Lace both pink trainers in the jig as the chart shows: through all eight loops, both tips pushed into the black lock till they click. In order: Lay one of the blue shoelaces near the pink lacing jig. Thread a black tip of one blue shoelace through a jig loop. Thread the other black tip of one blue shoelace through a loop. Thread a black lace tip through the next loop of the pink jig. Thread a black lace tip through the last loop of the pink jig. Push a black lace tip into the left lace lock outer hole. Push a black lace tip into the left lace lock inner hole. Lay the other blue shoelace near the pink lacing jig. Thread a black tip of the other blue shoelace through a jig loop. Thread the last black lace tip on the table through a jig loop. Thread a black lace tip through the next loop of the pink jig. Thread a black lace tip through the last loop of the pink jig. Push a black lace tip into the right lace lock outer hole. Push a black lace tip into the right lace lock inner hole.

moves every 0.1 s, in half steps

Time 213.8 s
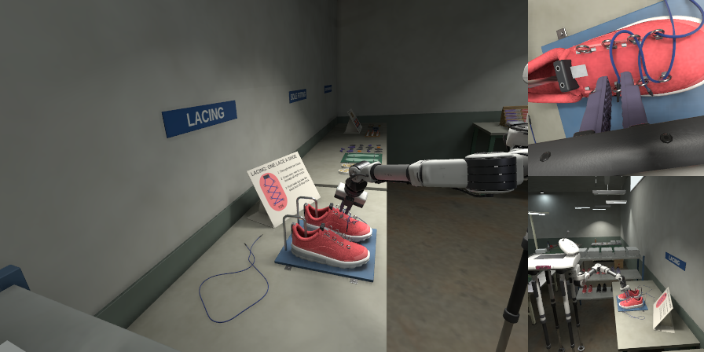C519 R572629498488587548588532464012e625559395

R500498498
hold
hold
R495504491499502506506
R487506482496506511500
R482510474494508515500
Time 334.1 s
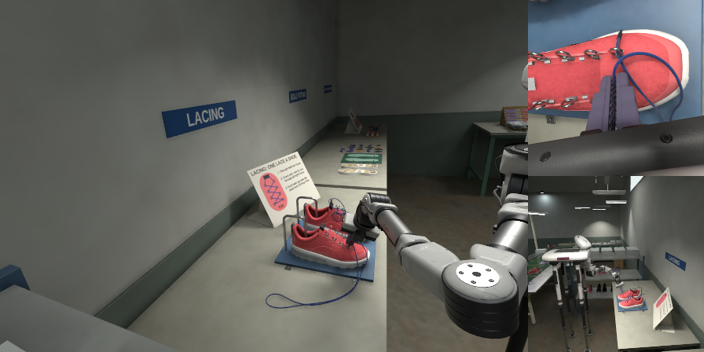C519 R565638455484584552593531478004e581587334

R497504492
hold
hold
hold
R500500500500500500510
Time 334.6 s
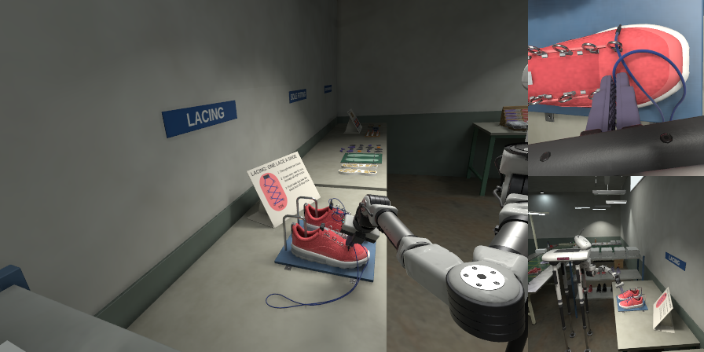C519 R565639454484584552593531478004e581587333

R500500500500500500508
hold
hold
hold
hold
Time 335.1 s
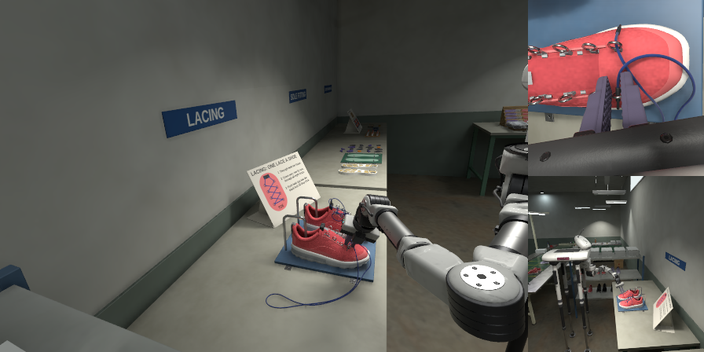C519 R565639454484584552593531478012e581587333

R500496498
R501490494
R503486492
R503484492
R503488493
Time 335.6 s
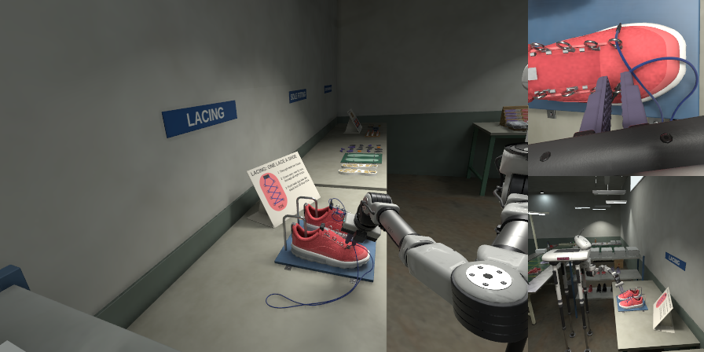C519 R565636453484584552593531478012e582586332

hold
hold
hold
hold
R490504489493514509512
R481510479485528518500
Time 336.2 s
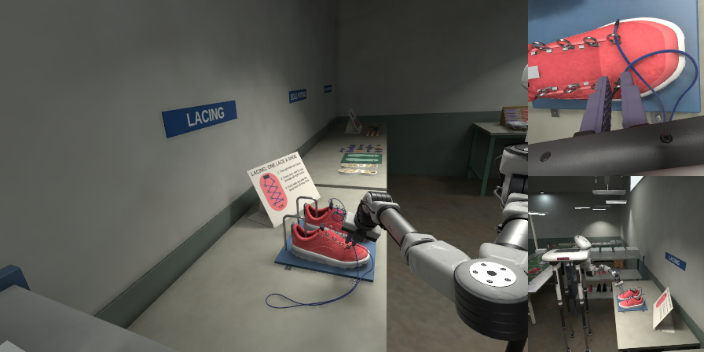C519 R564636451484585550589534471012e583585331

R476516477483532521500
R480520485484528516500
R485520496489518510500
R493520505497506505476
R499514506
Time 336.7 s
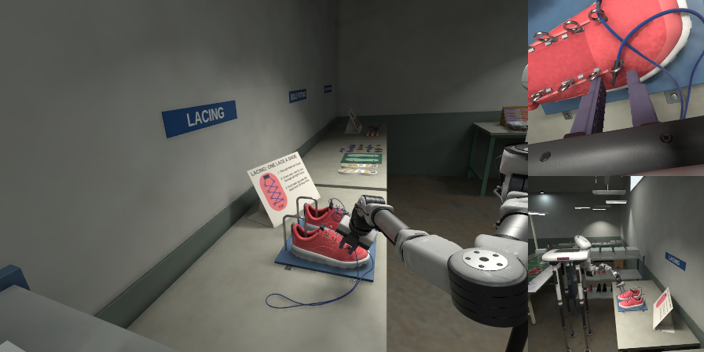C519 R560641449483588545579539454024e581580333

hold
hold
hold
R496498501500500500500
hold
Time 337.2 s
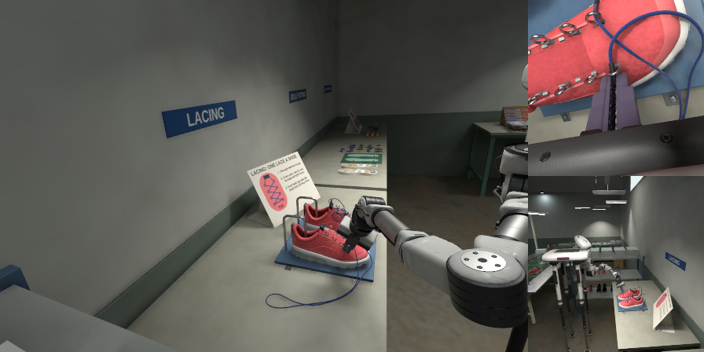C519 R561641449483588545579539453004e581581333

hold
hold
hold
R493504493506494499500
R492510485511490494500
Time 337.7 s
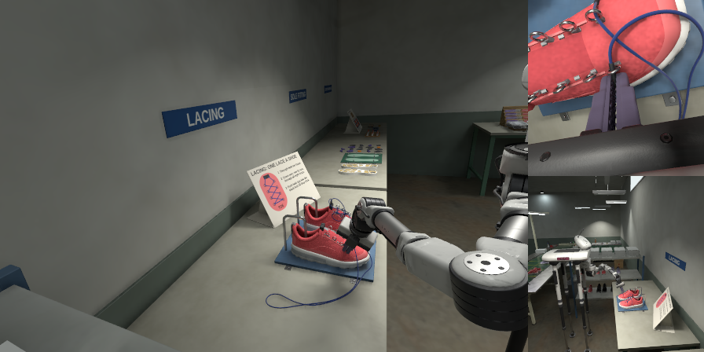C519 R560642448483587546581539456004e581581332

R493520481522482483500
R497526482530478471500
R500528486534476469500e564564456
R500524488530478473510e560556465
R499514492520486483507e540536480
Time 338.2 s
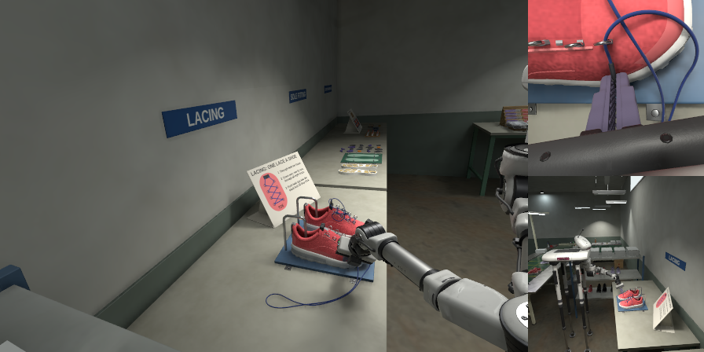C519 R560648444491576565594527481004e596595322

Re517514491
R500500500
R502500502500500500500
hold
hold
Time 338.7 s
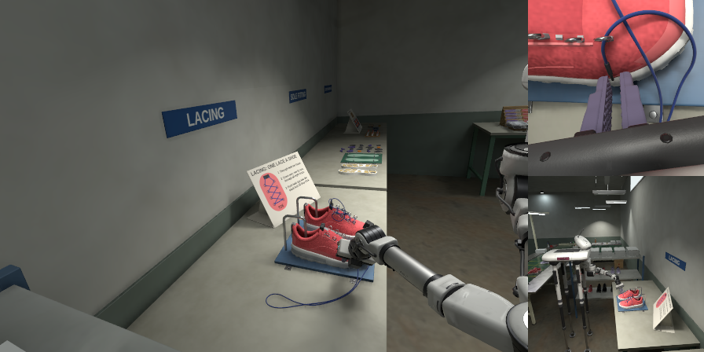C519 R560648444491575566595526483011e598597321

R503492504502500500500
R507482509504500497500
R510476513506500497500
R510476515506500497500
R510478515506500497500
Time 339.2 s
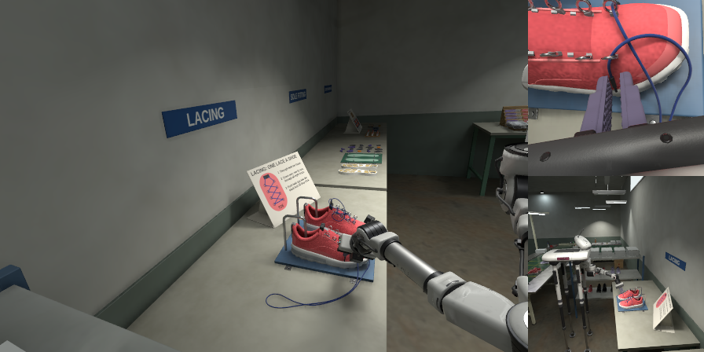C519 R562643447493572569595525484011e598597321

R510478513506500497500
R505486507
R502496502502500500500
R500500500
hold
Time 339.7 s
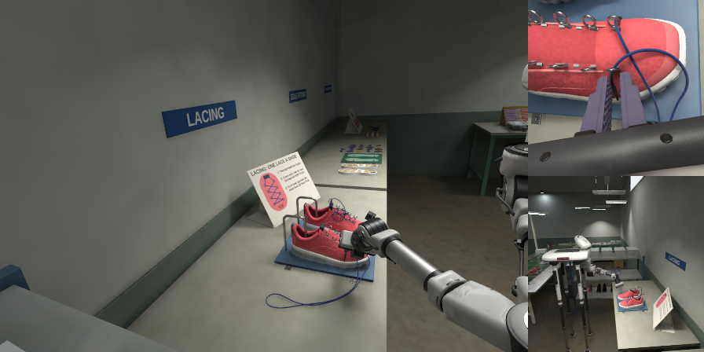C519 R563641448493571570596525484011e598598321

R498502500502500500500
R494506499511504492500
R489510496522508487500
R490512499524508486500
R493512505521506489500
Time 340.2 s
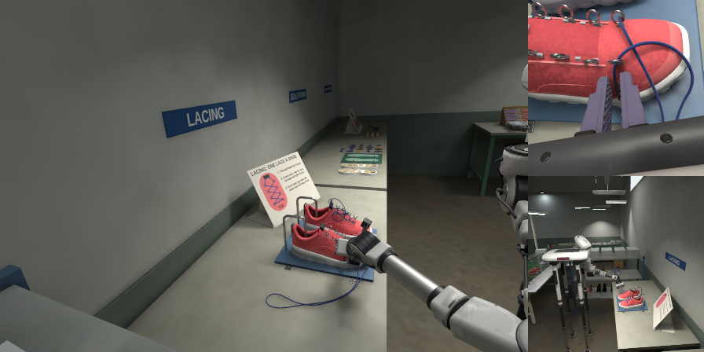C519 R561643448502560580597519483011e602604321

R496510511
R499510510
hold
R501502504
hold
R500502502500500500489
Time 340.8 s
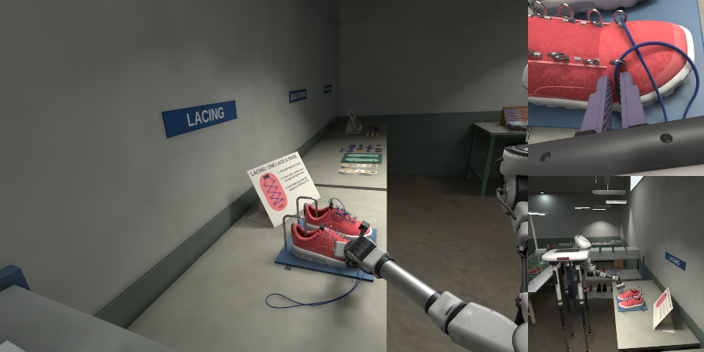C519 R560644449504558581597518483011e602608322

hold
hold
hold
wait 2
R502496498
R501490494496504503500
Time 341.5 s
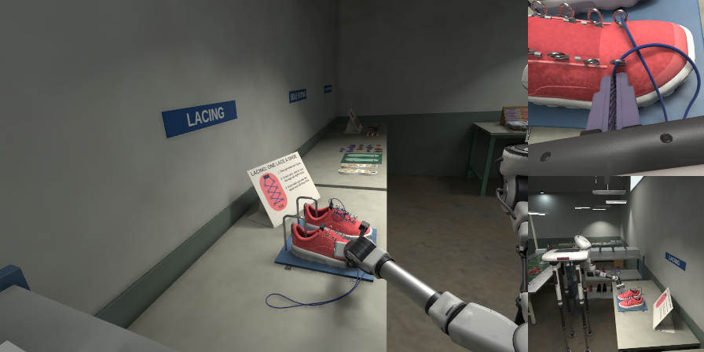C519 R560644449504558582597518483004e603608322

R498478488487514508500
R498468484478528513500
R500460484462544520500
R502456486451556525500
R502452488448564530500
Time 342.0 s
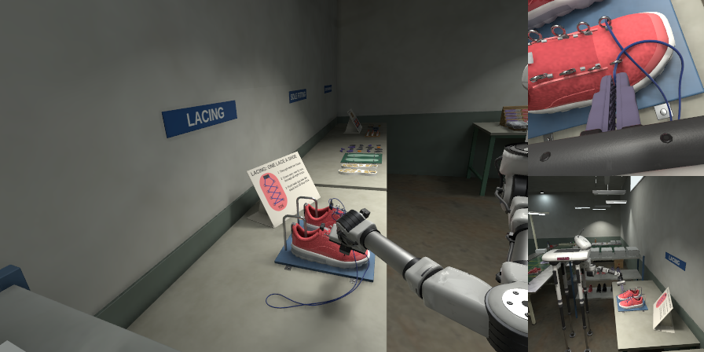C519 R561636445515578561584523450004e588588326

R501452492450568530500
R502456500460574528500
R503464510471580522500
R506470515479582519500e453462582
R505472519480580517500e461466577
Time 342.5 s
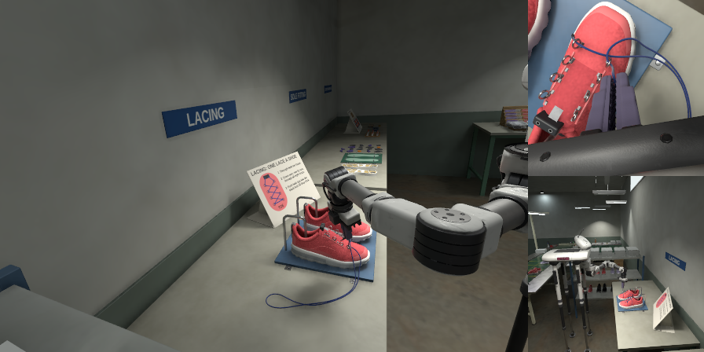C519 R562625446521596519526513404004e571567347

R505474519482582517500
R505478519482586515500
R503490518482588513500
R501502518481588511500
R498512516483584509500
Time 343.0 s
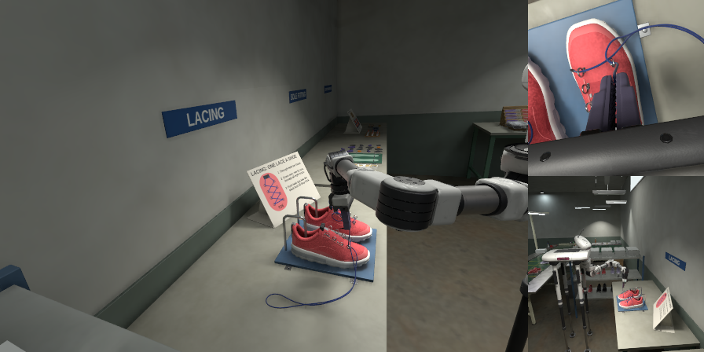C519 R563621451511599489450496413004e563559367

R498516516485582506500
R498518514483582507500
R498518514481584509500
R496520513477586511500
R495520509472586514500e498486553
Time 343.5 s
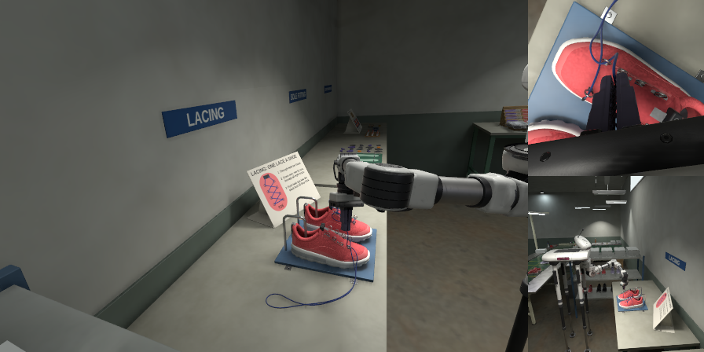C519 R562626455488595472406480473004e561556382

R495520509470582517500e500486553
R495518509472576516500
R497520508480558513500
R499522508487538508500
R501518508492518503500
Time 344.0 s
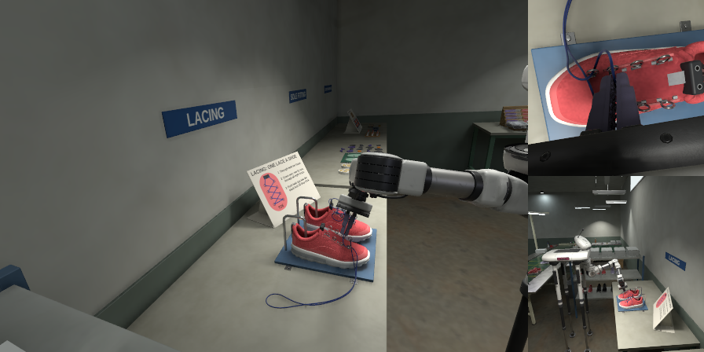C519 R561632457458585469411469535004e561553392

R501512506498506500500
hold
R500502500
hold
hold
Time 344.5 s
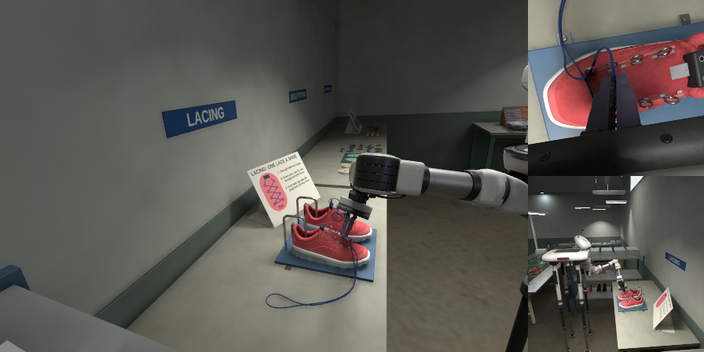C519 R561633458457585469412470538004e561554394

R503504504500500502500
R505506509
R506508515
R505508518
R502510516
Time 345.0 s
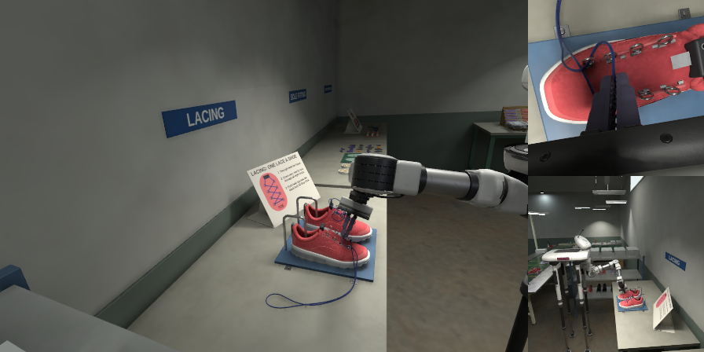C519 R562635460457585469413469538004e561555397

R502508514
hold
R502502502
hold
hold
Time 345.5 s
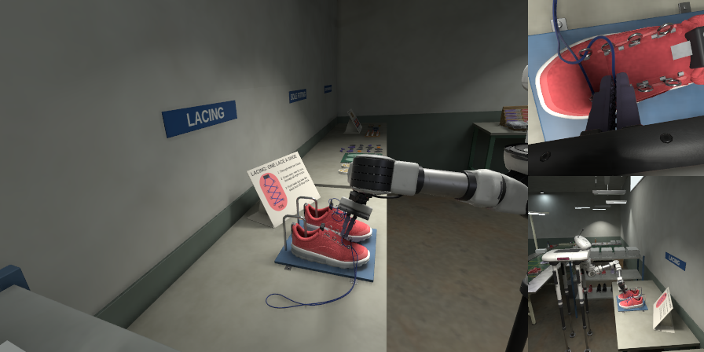C519 R562636462457585469413469538004e561556399

R500500500500500500510
R500500500500500500508
hold
hold
R500498500
R503492504
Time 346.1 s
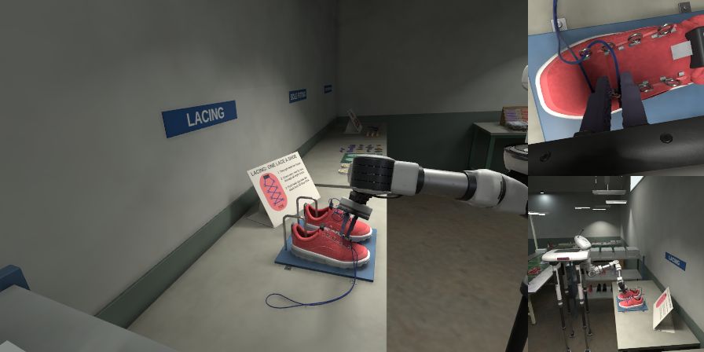C519 R562636462457585469413469538012e561556399

R507486505
R509484505
R507486505
hold
hold
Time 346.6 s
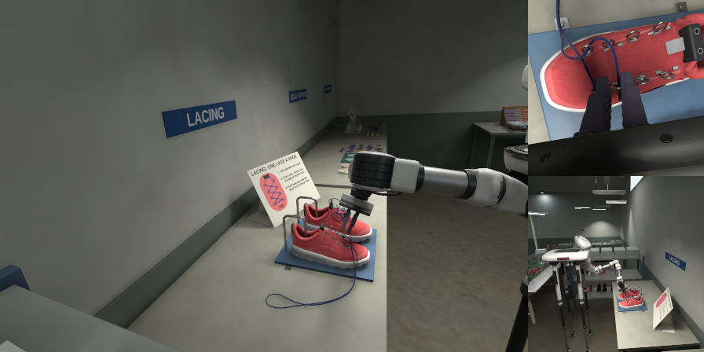C519 R564633463457585469413469538012e561554400

hold
hold
R503506510494508501500
R509512519490514501500
R510518527488520502500
R508520527488520504500
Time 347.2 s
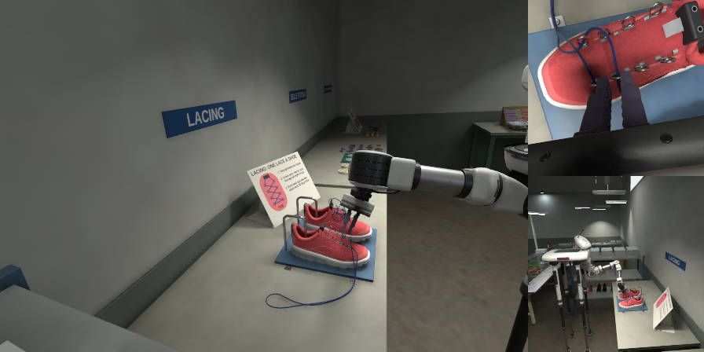C519 R565635467453583468417471547012e562555405

R500524514490514501500
R492524501496508501500
R489520494
R493512493
R495506495
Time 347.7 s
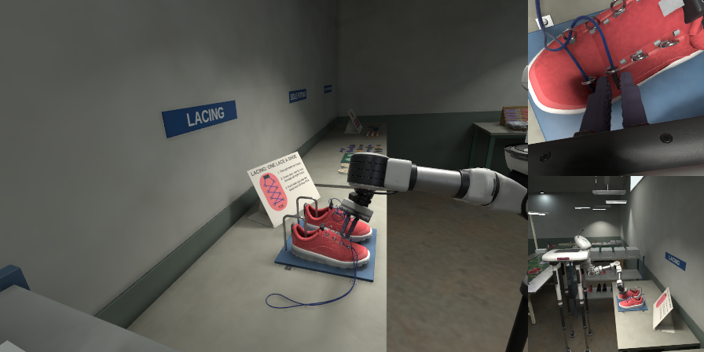C519 R564640467450581469421472554012e562557408

R498502498
hold
R500500500500500500488
hold
hold
hold
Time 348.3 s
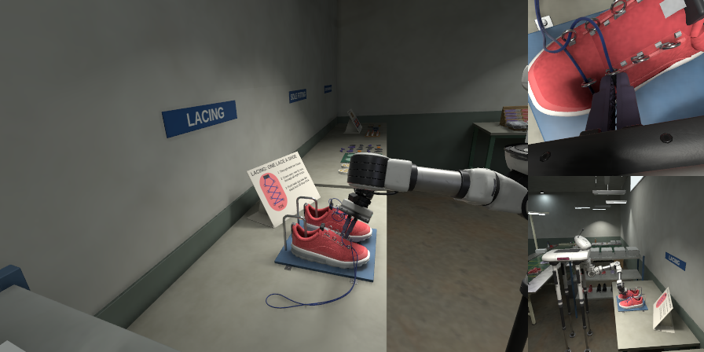C519 R564640467450581469421472554004e562557408

hold
hold
hold
hold
R503508508496498501500
R506516515492498503500e510500543
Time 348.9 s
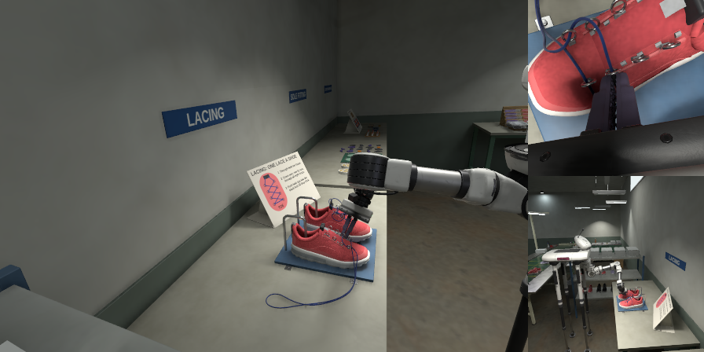C519 R564641468450580468420472554004e562558409

R507522519488496504500e517494560
R505520519487496506510
R504514514490498503507
R503506506
hold
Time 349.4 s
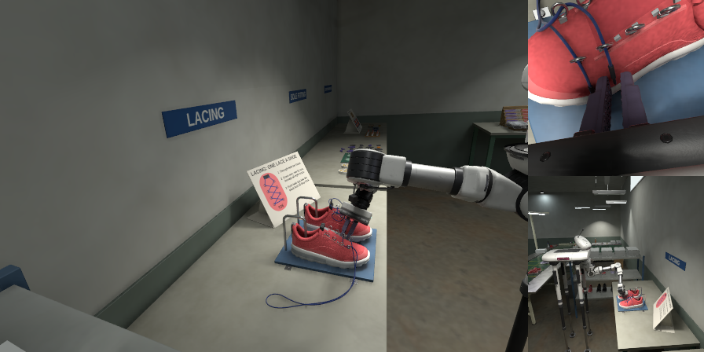C519 R565645471449576460420474554014e565559420

R502496500
R508488503
R516480502498500500500
R526474486494500503500e512468514
R530476471491500505500e517454518
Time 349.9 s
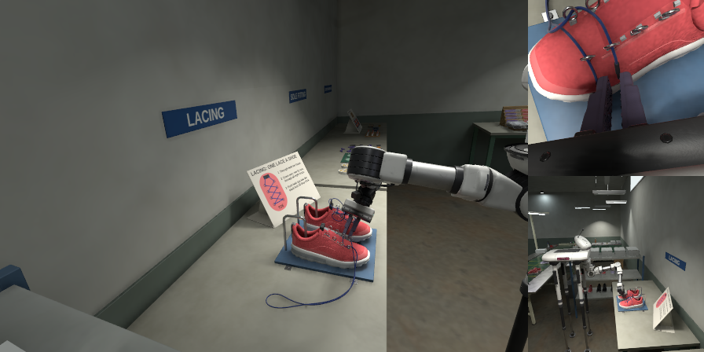C519 R568641471448575459420475555011e566555421

R520488469490500503500e512468510
R507502477
R500506486
hold
R500500500
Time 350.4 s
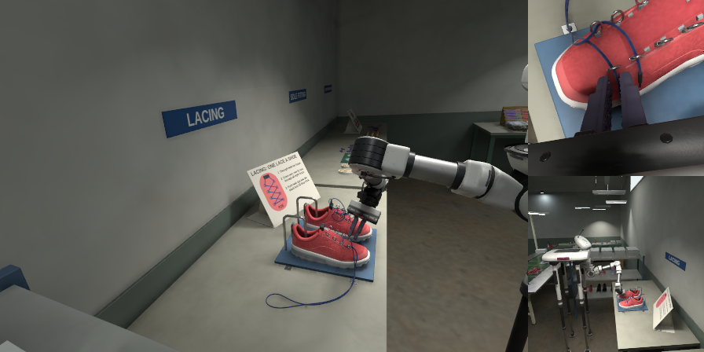C519 R571640465447572456421476556011e567551422

hold
hold
hold
hold
R500502502
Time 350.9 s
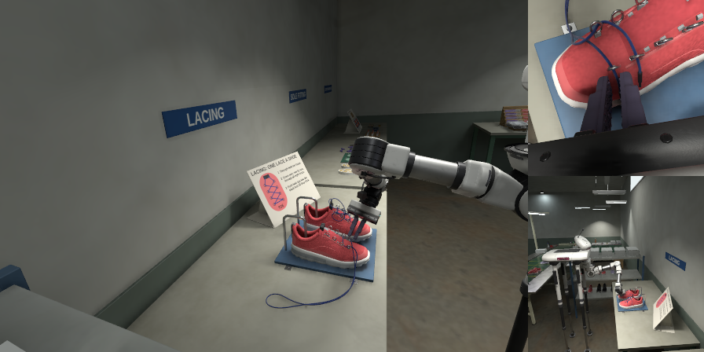C519 R571640466447572456421476556011e567551422

hold
hold
hold
hold
R501498504504500497503
